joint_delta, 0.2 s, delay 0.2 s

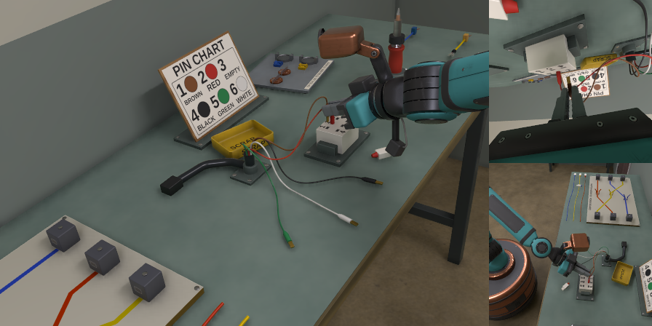R joints 29 -2 123 113 14 -123, 712 -304 97, 88 -23 -42, 23 97 -5, 7. Camera 318 500 589, 50 -66 -56, -83 -55 -10

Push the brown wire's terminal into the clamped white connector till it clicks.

R501503504522508486493
